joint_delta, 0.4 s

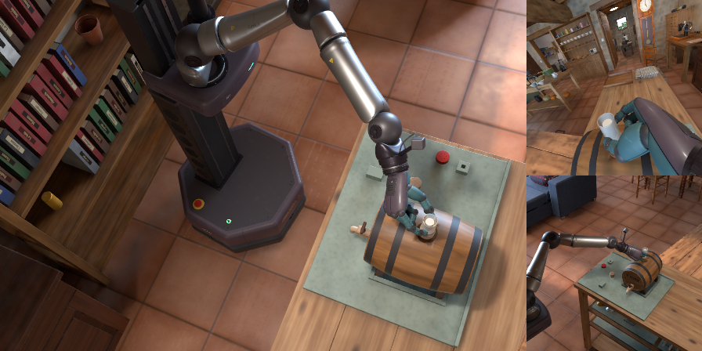R joints -26 66 -63 66 19 20 108, 815 -147 284, 80 -2 -59, -2 -100 1, 12, tips 18 30 123, 16 69 124, 6 45 62, -10 43 56, -22 42 51. Torso joints 754. Base. Camera 892 -639 1547, -34 29 -90, 84 53 -14

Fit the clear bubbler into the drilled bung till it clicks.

R502508504500503497502488t503543477i507456478m500500500r499500500l500500500 T499 B500500500
